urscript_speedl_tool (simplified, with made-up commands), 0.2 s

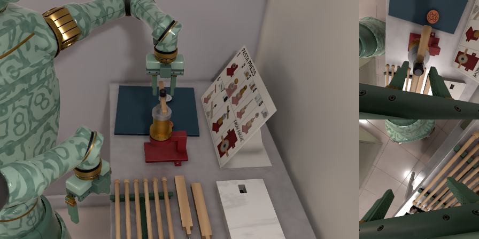R -171 890 724, 0 100 0, 54 0 84, 110. L 3 772 1082, 0 100 0, 100 0 8, 42. Base. Camera 1039, 4 63 77, 100 -7 0

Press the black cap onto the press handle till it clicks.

right: speedl(in_tool([0.000, 0.000, 0.000, 0.00, 0.00, 0.00]), a=5)
right: rq_move(0)
left: speedl(in_tool([0.000, -0.006, -0.051, 0.00, 0.00, 0.00]), a=5)
left: rq_move(157)
set_base([0.000, 0.000, 0.00])
